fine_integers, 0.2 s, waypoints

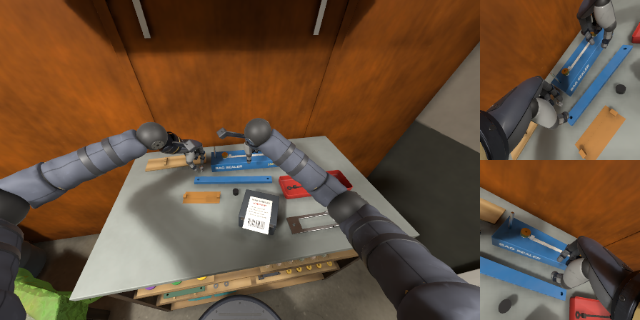R 612 -37 116, 3 2 -100, 100 -8 3, 13, tips 15 27 124, 15 66 125, 6 44 75, -10 40 66, -22 39 59. L 572 158 114, -2 -9 -100, -92 38 -2, 15, tips 15 -26 124, 15 -68 125, 6 -43 74, -10 -40 66, -22 -39 60. Base. Head 0 43. Camera 133 0 547, 73 0 -68, 0 -100 0
61232,-3682,11648,23013,21301,621,1273,1480,2699,12410,1532,6594,12538,649,4350,7452,-987,4002,6563,-2151,3923,5918,57195,15837,11425,17055,-25575,1036,1453,1460,-2604,12418,1519,-6765,12516,646,-4350,7406,-994,-3988,6621,-2160,-3921,6006,0,0,0,-9,7510

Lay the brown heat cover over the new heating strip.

57521,395,10556,23260,22139,1570,1496,1478,2537,12441,1507,6733,12560,645,4346,7473,-961,3993,6550,-2133,3922,5934,54862,17749,10275,18518,-23937,1539,1487,1471,-2581,12421,1503,-6801,12521,657,-4360,7379,-995,-3990,6628,-2091,-3896,5954,-3,0,-2,12,7506
